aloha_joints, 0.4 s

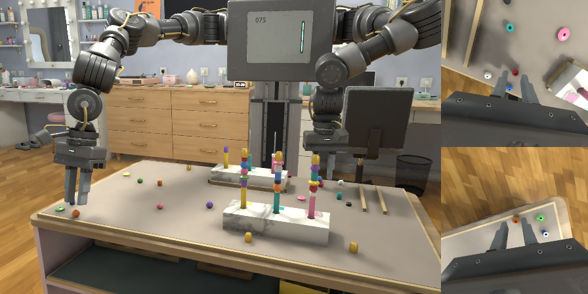R joints 87 30 -125 50 -48 10 -45, 694 -433 57, 24 -7 -97, -26 -97 0, 29. L joints 89 16 -120 114 -63 -13 10, 410 137 50, 0 1 -100, 9 -100 -1, 27. Torso joints 684. Base. Camera 1315 1 355, -95 -16 -25, -17 99 0
[1.546, 0.278, -2.091, 1.989, -1.098, -0.226, 0.179, 0.25, 1.516, 0.521, -2.189, 0.871, -0.831, 0.180, -0.789, 0.26, 0.684, 0.000, 0.000, 0.000]

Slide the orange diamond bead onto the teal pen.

[1.499, 0.269, -2.106, 1.940, -1.077, -0.255, 0.142, 0.25, 1.516, 0.522, -2.189, 0.872, -0.831, 0.179, -0.789, 0.26, 0.684, 0.000, 0.000, 0.001]
